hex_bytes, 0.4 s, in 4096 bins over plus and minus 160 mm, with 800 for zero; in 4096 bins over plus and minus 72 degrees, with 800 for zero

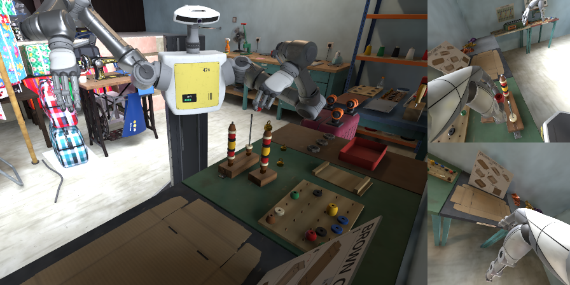R -411 227 731, 0 100 0, 34 0 -94, 104, tips 9 -10 133, 25 112 135, 7 113 135, -11 113 131. L 161 283 841, -30 93 21, 58 0 81, 11, tips 17 -32 122, 18 -70 123, 7 -49 67, -11 -46 60. Base. Camera 1305, 1 44 90, 100 -1 0

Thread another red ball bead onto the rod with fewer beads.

8008008008008008000008008008008008008008008008008008008008DC8048A8800800800FFF8007FC7F8800800800800800800800800800800800800
